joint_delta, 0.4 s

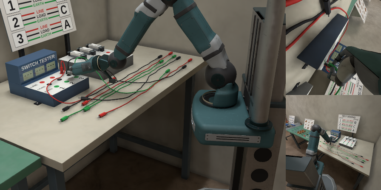R joints 14 27 120 -43 -79, 665 -183 85, 58 -75 -31, 79 61 0, 1, tips 17 35 106, 19 57 107, 7 45 63. Torso joints 477. Base. Camera 203 1272 667, 10 -90 -43, -99 -11 -1

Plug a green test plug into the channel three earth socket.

R502486498517500499t504513493i503487491m500500500 B500500500
